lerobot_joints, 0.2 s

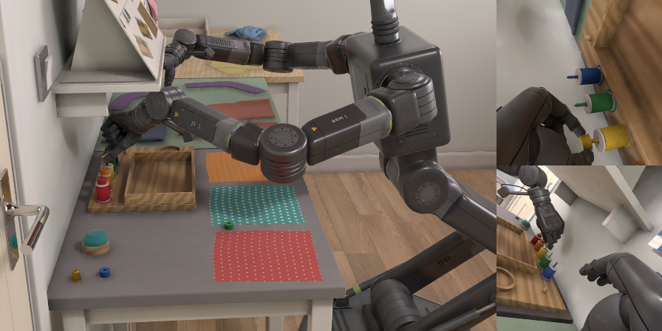R joints 80 54 -55 72 132 -57 -63, 641 -259 909, 27 50 -82, 39 72 57, 96, tips 15 -12 123, 21 106 124, 4 106 125, -13 107 122, -28 104 102. L joints 87 24 -65 70 64 -48 -51, 751 80 862, 69 14 -71, -20 98 0, 7, tips 14 -31 124, 15 -62 125, 7 -44 66, -10 -42 59, -22 -41 53. Torso joints 156. Base. Camera 580 1683 1478, -9 -92 -38, -99 10 0
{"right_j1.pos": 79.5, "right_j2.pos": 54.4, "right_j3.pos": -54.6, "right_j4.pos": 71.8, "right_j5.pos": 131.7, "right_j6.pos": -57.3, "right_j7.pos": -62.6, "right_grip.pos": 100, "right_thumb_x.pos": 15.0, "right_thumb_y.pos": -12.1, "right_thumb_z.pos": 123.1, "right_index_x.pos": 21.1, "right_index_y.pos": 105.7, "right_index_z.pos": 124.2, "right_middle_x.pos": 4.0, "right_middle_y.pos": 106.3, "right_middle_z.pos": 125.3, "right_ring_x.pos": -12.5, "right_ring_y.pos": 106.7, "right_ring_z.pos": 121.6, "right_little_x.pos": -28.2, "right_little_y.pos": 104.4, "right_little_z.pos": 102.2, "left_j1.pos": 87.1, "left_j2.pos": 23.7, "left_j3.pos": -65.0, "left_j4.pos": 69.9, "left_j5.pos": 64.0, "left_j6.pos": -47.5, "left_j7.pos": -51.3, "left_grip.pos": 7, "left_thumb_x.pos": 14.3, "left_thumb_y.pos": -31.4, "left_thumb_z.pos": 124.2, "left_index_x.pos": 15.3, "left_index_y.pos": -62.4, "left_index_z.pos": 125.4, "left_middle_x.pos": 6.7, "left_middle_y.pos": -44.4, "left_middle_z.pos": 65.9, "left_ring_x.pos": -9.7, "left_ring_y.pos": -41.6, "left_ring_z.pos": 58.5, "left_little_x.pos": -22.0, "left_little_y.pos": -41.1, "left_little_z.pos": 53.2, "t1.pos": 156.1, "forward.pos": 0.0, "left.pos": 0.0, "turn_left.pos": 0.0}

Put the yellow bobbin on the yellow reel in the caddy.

{"right_j1.pos": 79.5, "right_j2.pos": 54.4, "right_j3.pos": -54.6, "right_j4.pos": 71.8, "right_j5.pos": 131.7, "right_j6.pos": -57.3, "right_j7.pos": -62.7, "right_grip.pos": 100, "right_thumb_x.pos": 14.9, "right_thumb_y.pos": -12.0, "right_thumb_z.pos": 123.1, "right_index_x.pos": 21.1, "right_index_y.pos": 105.6, "right_index_z.pos": 124.3, "right_middle_x.pos": 3.9, "right_middle_y.pos": 106.3, "right_middle_z.pos": 125.3, "right_ring_x.pos": -12.6, "right_ring_y.pos": 106.7, "right_ring_z.pos": 121.6, "right_little_x.pos": -28.2, "right_little_y.pos": 104.3, "right_little_z.pos": 102.2, "left_j1.pos": 86.6, "left_j2.pos": 23.7, "left_j3.pos": -65.1, "left_j4.pos": 69.9, "left_j5.pos": 63.7, "left_j6.pos": -47.1, "left_j7.pos": -51.3, "left_grip.pos": 0, "left_thumb_x.pos": 14.8, "left_thumb_y.pos": -35.9, "left_thumb_z.pos": 123.0, "left_index_x.pos": 15.8, "left_index_y.pos": -58.0, "left_index_z.pos": 124.3, "left_middle_x.pos": 6.6, "left_middle_y.pos": -44.5, "left_middle_z.pos": 66.2, "left_ring_x.pos": -9.7, "left_ring_y.pos": -41.6, "left_ring_z.pos": 58.5, "left_little_x.pos": -21.7, "left_little_y.pos": -41.2, "left_little_z.pos": 53.3, "t1.pos": 156.0, "forward.pos": 0.0, "left.pos": 0.0, "turn_left.pos": 0.0}
